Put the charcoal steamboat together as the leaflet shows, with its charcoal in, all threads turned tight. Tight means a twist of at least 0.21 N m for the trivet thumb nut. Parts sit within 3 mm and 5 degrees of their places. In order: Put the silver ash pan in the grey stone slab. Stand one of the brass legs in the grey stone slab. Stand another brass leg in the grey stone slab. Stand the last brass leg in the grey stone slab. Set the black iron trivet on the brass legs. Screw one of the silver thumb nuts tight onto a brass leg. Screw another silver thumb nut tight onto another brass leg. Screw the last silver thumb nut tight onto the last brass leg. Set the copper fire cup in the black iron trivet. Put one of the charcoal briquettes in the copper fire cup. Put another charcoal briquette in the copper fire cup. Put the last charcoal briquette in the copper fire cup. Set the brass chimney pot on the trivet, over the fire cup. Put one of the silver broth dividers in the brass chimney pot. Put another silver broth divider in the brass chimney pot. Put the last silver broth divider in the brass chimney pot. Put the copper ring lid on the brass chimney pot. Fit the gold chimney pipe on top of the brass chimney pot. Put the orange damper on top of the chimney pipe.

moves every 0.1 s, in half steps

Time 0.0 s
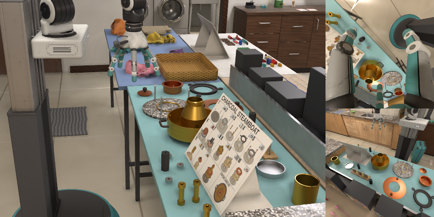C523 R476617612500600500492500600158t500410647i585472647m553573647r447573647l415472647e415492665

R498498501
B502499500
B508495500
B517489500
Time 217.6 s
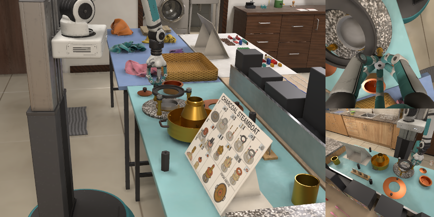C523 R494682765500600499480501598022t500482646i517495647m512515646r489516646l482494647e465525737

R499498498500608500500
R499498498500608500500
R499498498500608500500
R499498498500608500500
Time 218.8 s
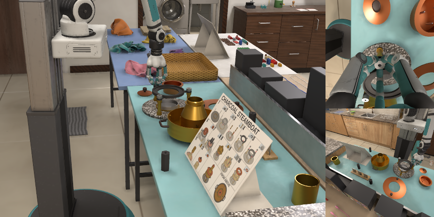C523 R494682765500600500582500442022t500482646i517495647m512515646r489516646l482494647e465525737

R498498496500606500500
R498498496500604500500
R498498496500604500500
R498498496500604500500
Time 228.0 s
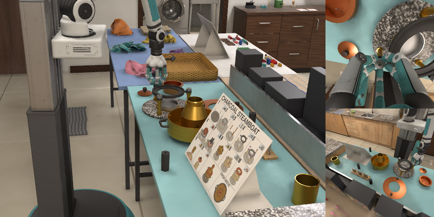C523 R494682765500600500458500409025t500479647i520494646m513517648r488516647l480493647e465525737

R497498499502400499500t500496499i504498499m503503499r498503499l496499499
R499498498500398500500t500496500i505497500m503504500r497504500l495499500
R499498498500398500500m502504500r498504500l497499501
R498498496500396500500i502499501m500502500r499502500
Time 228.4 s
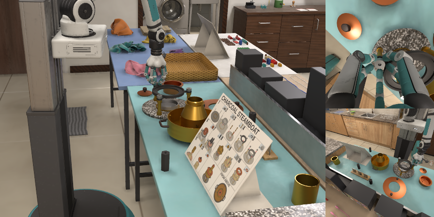C523 R494681765500600500530500404033t500475647i524492646m515519647r486520646l476492646e465525737

R498498496500396500500i500500501
R497498499500394500500
R497498499500392500500
R497498499500392500500
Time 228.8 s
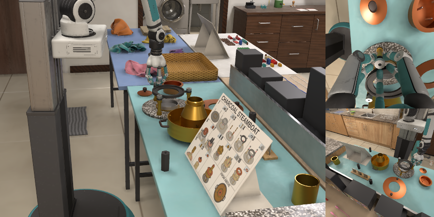C523 R494681765500600500588500453034t500475647i524492647m515520647r486520646l476492647e465525737

R499498498500392500500
R499498498500392500500
R498498496500392500500
R498498496501392502500
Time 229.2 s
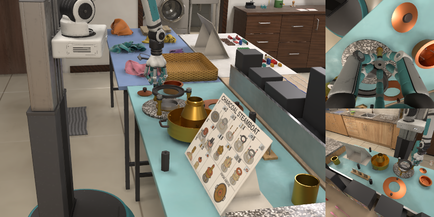C523 R494681765500600500595500530034t500475647i524492647m515520647r486520646l476492647e465525737

R499498498501392502500
R497498499500392500500
R497498499500392500500
R497498499500392500500
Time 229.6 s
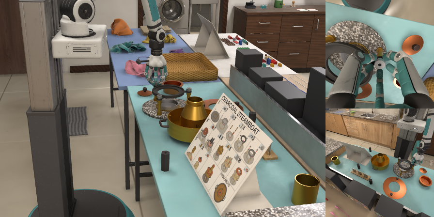C523 R494681765499600499546501589034t500475647i524492647m515520647r486520646l477492647e465525737

R499498498500392500500
R499498498500392500500
R499498498502392499500
R497498497502392499500
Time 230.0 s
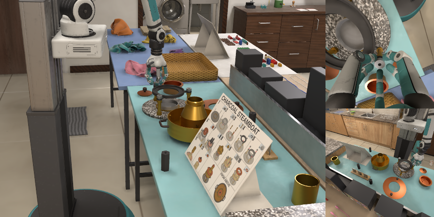C523 R494681765500600499468501595033t500476646i524492647m515520647r486520646l477492647e465525737

R498498496500392500500
R499498498500392500500
R499498498500392500500
R497500499500392500500t500498501
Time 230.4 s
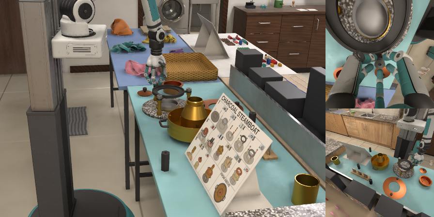C523 R494681765500600499410500544034t500476647i524492647m515520647r486520646l477492647e465525737

R497500499500392500500t500499500
R499498498500392500500
R498498496500394500500
R498498496502408499500
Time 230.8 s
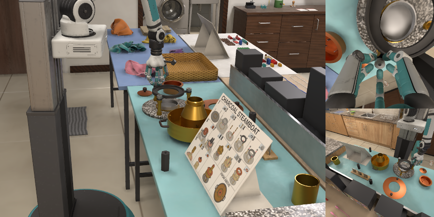C523 R494682765500600499405500467034t500475647i524492646m515520647r486520646l477492647e465525737

R497498497502448499500
R499498498500482500500
hold
hold
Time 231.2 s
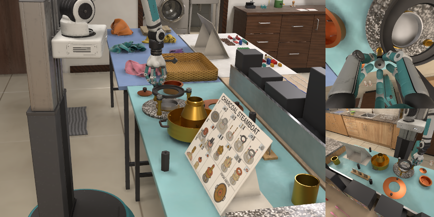C523 R494682765500600500416500446034t500475647i524492646m515520647r486520646l477492647e465525737

R497500497t500502500i498501500m498498500r501499500l502501500
R497502497t500505500i496501500m497496500r502496500l505502500
Rm497496500
R499500498500508500500t500505500i496501500m497495500r502496500l505502500
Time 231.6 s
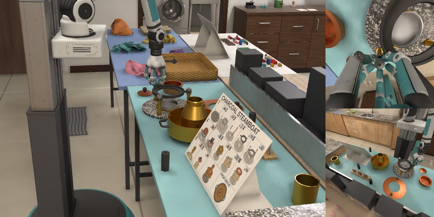C523 R494682765500600500416500446028t500478647i520493646m513518647r487518646l480494647e465525737

R499498498500544500500t500505500i496502500m497495500r503496500l505502500
R497498499500584500500t500505500i501500500m497495500l501500500
R497498499502604499500t500501500i499501500m498498499r501500500l503500499
R499500498500608500500t500504497i494502497m495495496r503496497l508501496
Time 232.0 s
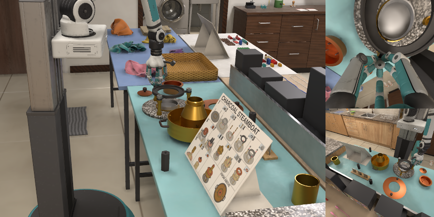C523 R494682765500600500400500494023t500480648i520493647m512515648r489516647l480495648e465525737

R499500498500608500500t500508495i488504494m492491493r505492495l512502494
R499500498500608500500t500510494i487504493m490489492r507490493l515503492
R498498496500608500500t500509495
R498498496500610500500
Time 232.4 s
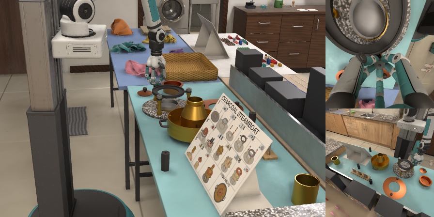C523 R494682765500600499426500567021t500481646i518494646m511514647r489515646l481496647e465526737

R497498499499610498500l514502493
R497498499499608498500i488502494r506491495
R498498496500608500500
R498498496500608500500
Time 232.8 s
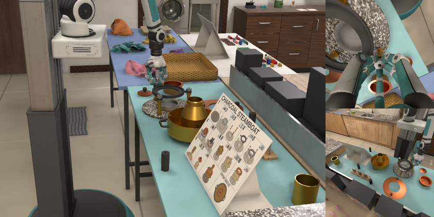C523 R494682765500600499496501600021t500481646i518494646m511514647r489515646l481496647e465526737

R498498496500608500500
R498498496500608500500
R497498497500608500500
R497498497500608500500
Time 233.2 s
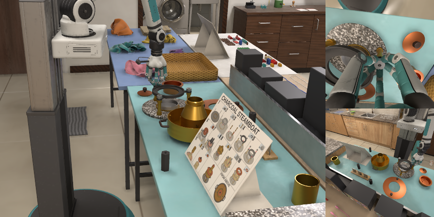C523 R494682765499600499568501573021t500481646i518494646m511514647r489515646l481496647e465526737

R497498497500608500500
R497498497500608500500
R497498497500608500500
R497498497500608500500
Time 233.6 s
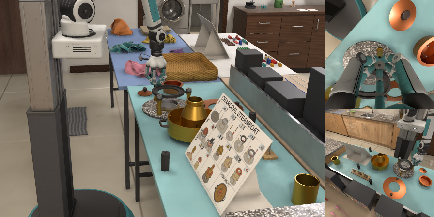C523 R494682765499600500600501503021t500481646i518494646m511514647r489515646l481496647e465526737

R497498497500608500500
R497498497500608500500
R497498497500608500500
R497498497500608500500
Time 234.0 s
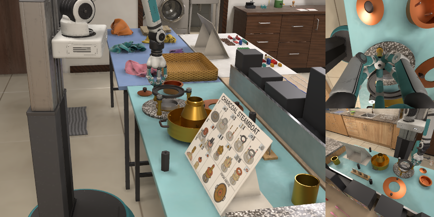C523 R494682765499600500572501431021t500481646i518494646m511514647r489515646l482496647e465526737

R497498499499606498500i488501494m490490493l514501493
R497498499499604498500
R497498499500602500500
R497498499502602499500
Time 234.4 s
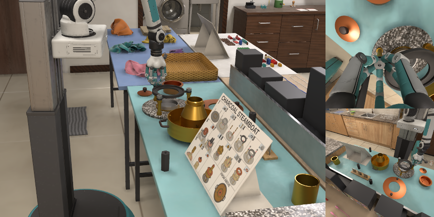C523 R494682765500600500504500400021t500481646i518494646m511514647r489515646l482495647e465526737

R497498499502604499500
R497498499500588500500
R497498499500550500500
hold
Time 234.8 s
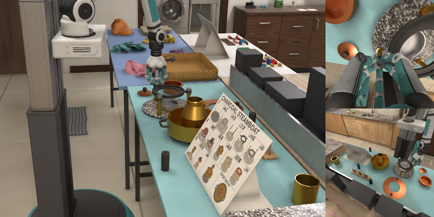C523 R494682765500600500448500415021t500481646i518494646m511514647r489515646l482495647e465526737

hold
R499496498t500508497i489501495m491492494r505493496l512501494
Rt500503499i495501498m496497498r502497498l505500498
R497494499t500500499i501500500m501500500r500501500l499500500
R497494499500492500500t500499500m500501500
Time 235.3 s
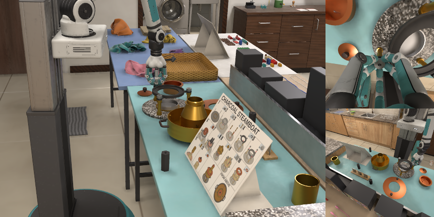C523 R494682765500600500447500415024t500480647i520494647m513515647r488515646l480495647e465526737

R499494498500456500500m500501500r500501500
R499494498500418500500t500499500i500499500r499501500l499500500
R499494498500398500500t500498499i501499499m501501499r499502499l498499499
R497496499500394500500t500496499i503498499m503503499r498503499l496499499
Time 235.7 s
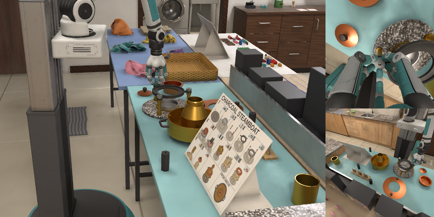C523 R494681765500600500504500400027t500478646i521493646m513517647r487517646l479494647e465525737

R499498498500392500500i503499500r498502500l497499500
R499500498500392500500t500498500r499501500
R498498496500394500500m501502500r499501500l498499500
R497498497501394502500r500501500l499499500
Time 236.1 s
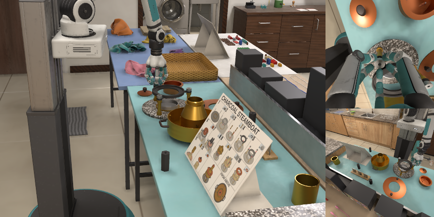C523 R494681765500600500574500432033t500475646i523492646m515519647r486519646l476494647e465525737

R497498499501394502500r500501501
R499498498500392500500r500501501l500499500
R499498498500392500500
R497498499500394500500
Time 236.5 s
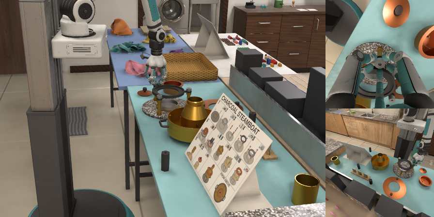C523 R494681765499600500600501495034t500475646i523492646m515520647r486520647l476493647e465525737

R497498499500394500500
R498498496500392500500
R498498496500392500500
R499498498500394500500i501500500
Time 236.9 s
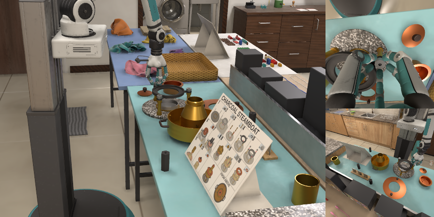C523 R494681765500600499567501574034t500475646i523492646m515520647r486520647l477492646e465525737

R497498499500394500500
R497498499500394500500
R499498498500394500500
R499498498500392500500
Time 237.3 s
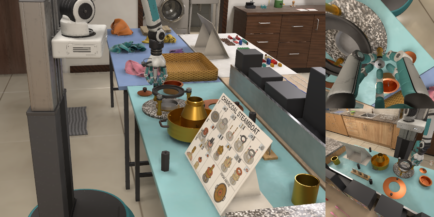C523 R494681765500600499496501600034t500475646i524492646m515520647r486520647l477492646e465525737

R499498498500392500500
R497498497500394500500
R498500496500394500500t500499501
R499502498500394500500
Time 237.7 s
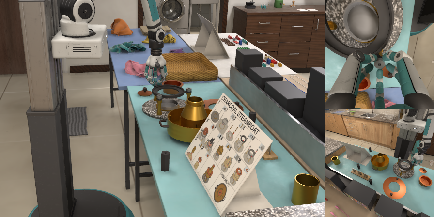C523 R494682765500600499427501568032t500477646i524492646m515520647r486520647l477492646e465525737

R499500498500394500500
R497500499500394500500t500497501
R497498497500420500500
R498498496500462500500t500499500
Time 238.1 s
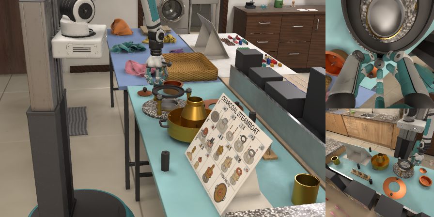C523 R494682765501600499401501513034t500474647i524493646m515520647r486520647l477492646e465525737

R499498498
Rt500501500
Ri501499501
Ri501499501
Rt500502500i500499501m498499500r501498500l502501500
R499500498t500505500i496501501m497496500r503496500l504501500
R499502498t500505500r503496500
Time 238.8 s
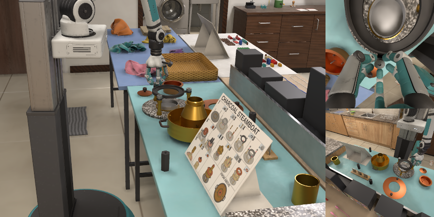C523 R494682765501600499400501509031t500477647i522493646m514519647r486519647l478493647e465525737

Rt500505500i496501500m497496500r503496500l505501500
R497500497500508500500t500501500i495501500m497496500r503496500l505502500
R497500497500542500500i500499500m499500500r500499500
R497500499500578500500t500506497i493502496m495494496r505493496l507502496
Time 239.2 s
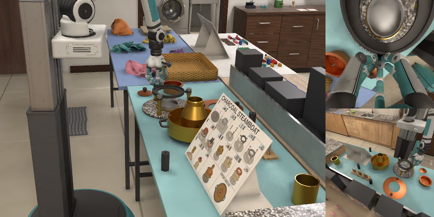C523 R494682765501600499402501521025t500479647i518493647m512516647r489516648l481494647e465526737

R499500498500596500500t500517491i481508488m488483488r512482487l519506488
R498498496502598499500t500525485i470512478m482475478r518473477l530509478
R498498496502596499500t500526484i468512476m481473477r519471475l532509476
R499496498500596500500t500524484i470512476r518471475l532508476
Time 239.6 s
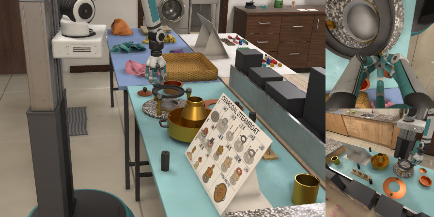C523 R494683765500600500439500580020t500482646i516493645m510515646r491516646l482496646e465526737

R499496498500598500500i471512477r517470475l532507476
R497496499500596500500i471513477
R499496498500588500500l532506476
R499496498500580500500
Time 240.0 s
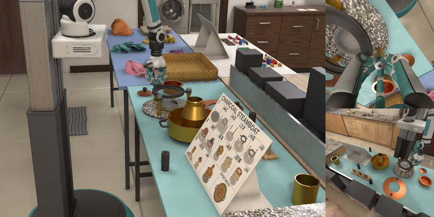C523 R494683765500600499504501600020t500482646i516494645m510515646r491516646l483496646e465526737

R499496498500578500500r516469475
R499496498500578500500
R499496498500576500500
R498496496500576500500i471514477r515469475
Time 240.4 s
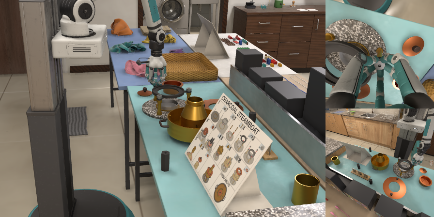C523 R494683765499600499557501582020t500482646i516494645m510515646r491516646l483495646e465526737

R498496496500576500500
R498496496500576500500
R498496496500576500500
R498496496499576498500
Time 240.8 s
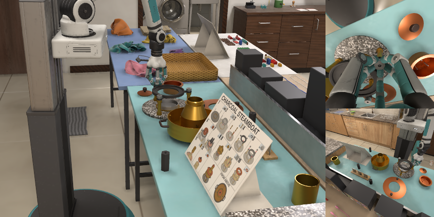C523 R494683765499600500592501539020t500482646i516494645m510515646r490516646l483495646e465526737

R498496496499576498500i471514477m484473478r515469475l532506476
R498496496500576500500
R498496496502578499500
R497496497500578500500
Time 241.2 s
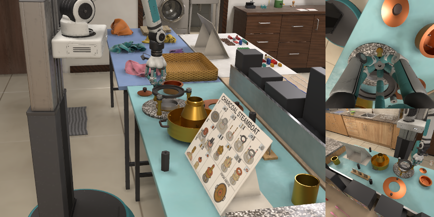C523 R494683765500600500599500484020t500482646i516494646m510514646r490516646l483495646e465526737

R497496497500576500500i472515477r514468475
R497496497500576500500
R497496497500578500500i472517476m482475478r512467475l533504476
R497496497500574500500i472519476m481476478r510466475l533502476
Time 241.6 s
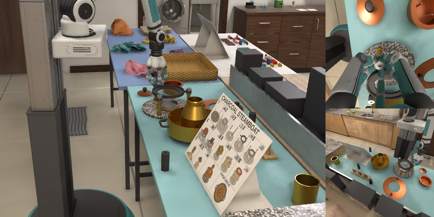C523 R494683765500600500575500434020t500482646i515491645m512512645r493517646l482497646e465526737

R497494497500556500500t500523485i473520476m480477478l534500476
R497494497500536500500
R497494497500528500500i473522476m479477478r508465475l534499476
R497494497500526500500
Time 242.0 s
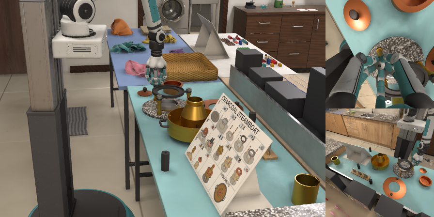C523 R494683765500600500551500414020t500482646i515491645m512512645r493517646l482497646e465526737

R497494497500526500500i474523476r507464475l534498476
R497494499500528500500
R497494499500528500500i474524475m478478478r507464474l535497475
R497494499499526498500
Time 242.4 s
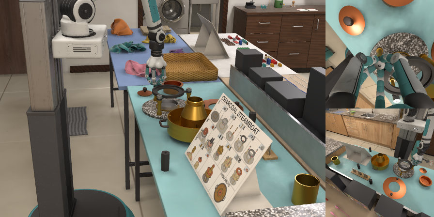C523 R494683765499600500534500406019t500482646i516491646m513513646r487512646l483496645e465526737

R499494498499526498500i474525475m477478478r514470476l534497475
R498496496502528499500r520477478
R496496491501528502500t500519487i474520476m479474476r525494486l523513482
R494496490500532500500t500517488i483505488m484469473r525498489l520521482
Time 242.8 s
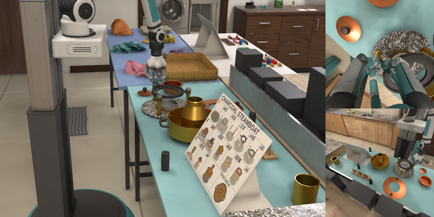C523 R495683766501600501516501401017t500488643i509505640m506517646r482493637l492486642e465526737

R494496490498550501500i484503489m484469473r527497487
R492498490498566501500t500516489m483471475r526496488
R492500492499576503500m480472474
R492502492501570502500i478502483m481477478r527493485l520518483
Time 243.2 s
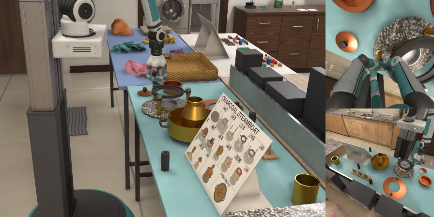C523 R495682766501600501473501404013t500491642i510501642m512510644r481497640l491489642e465525737

R492504492498544501500
R491504493498516501500t500512491r527491483
Rl521516483
hold
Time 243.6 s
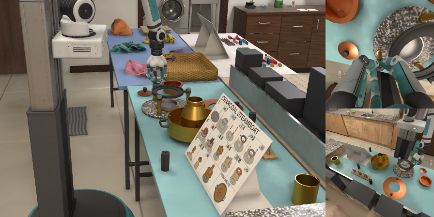C523 R495682765501600501454501411011t500493641i509499642m512507644r481498641l491490641e465525737

Rt500510492i478505483m481481480r524488483l521513483
R491504493t500503497i487502490m487488488r520494489l513509491
R491502493t500491503i503497500m497502498r510507499l498503500
Rt500483506i513494504m504511503r502517505l487499505
R491500495t500484506i514494505m505513504r500519506
R492496492t500488504m504514504r499520507
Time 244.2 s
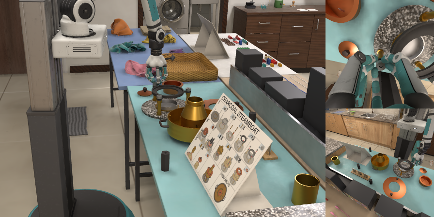C523 R494681766501600500454500411028t500478646i520494645m517515646r481507643l480489646e464525737

R494496492m502512503r500519506l494504501
R498496496m498507501r500515504
R499496498m497501500r504507501
Rm497498499r504500499
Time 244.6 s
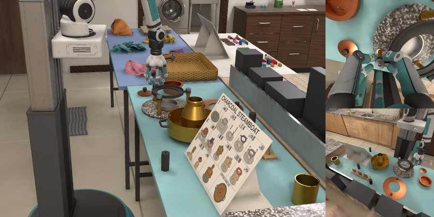C523 R494681765500600500455500411038t500475647i523493647m516523647r483524647l476492646e464525737

Rr503497499
hold
Rm500499500
R499498498
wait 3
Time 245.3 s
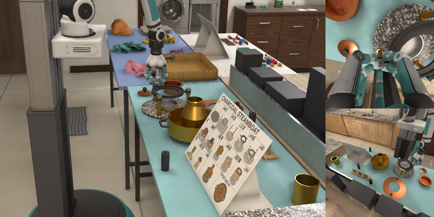C523 R494681765500600500455500411034t500475647i524493647m515521646r485520646l476492646e464525737

R494498496
R491496493
R491496495
hold
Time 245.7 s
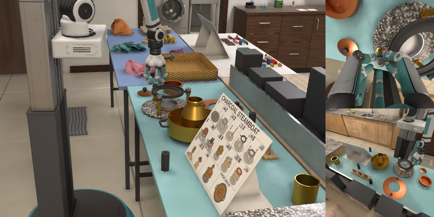C523 R493681764500600500455500411034t500475647i524493647m515521646r485520646l476492646e464524736

hold
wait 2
R499496498
hold
R499496498500494500500
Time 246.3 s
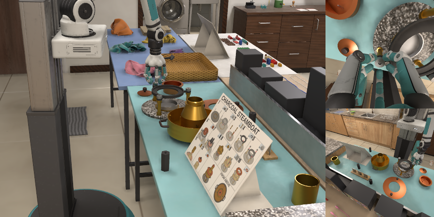C523 R493680764500600500455500411034t500475647i524493647m515521646r485520646l476492646e464524736

R497500497500458500500
R497502499500418500500
R497504499500398500500
R499500498500396500500
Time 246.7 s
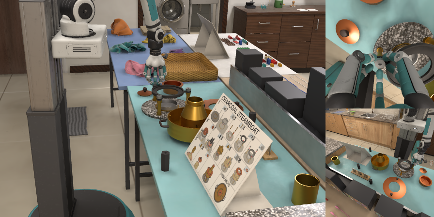C523 R493681765500600500512500401034t500475647i524493647m515521646r485520646l476492646e464524737

R498498496500396500500
R498498496500396500500
R499500498500396500500
R499502498500396500500
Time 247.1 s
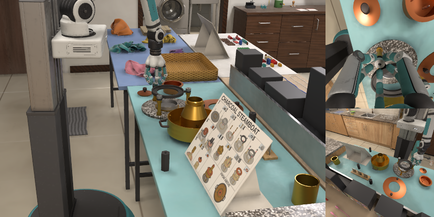C523 R493681764500600500577500437034t500475647i524493647m515521646r485520646l476492646e464525737

R497500499500394500500
R497500497500402500500
R498498496500438500500
R499498498
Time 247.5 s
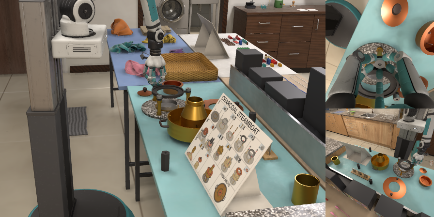C523 R493682764500600500599500488034t500475647i524493647m515521646r485520646l476492646e464525737

R499498498500496500500
hold
hold
R497500499t500502500i498500500m499499500r501500500l501500500
R497502499t500505500i495501500m497496500r503497500l504501500
